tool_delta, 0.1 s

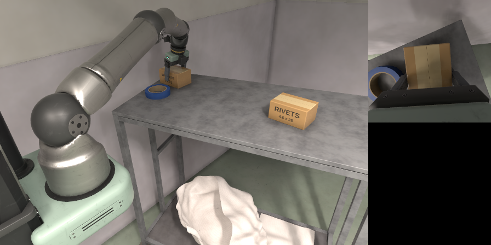R -71 446 1197, -19 97 18, 72 1 70, 90. Base. Camera 487, -3 51 86, 100 6 0

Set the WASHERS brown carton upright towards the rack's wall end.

R504500467499500500490 B500500500
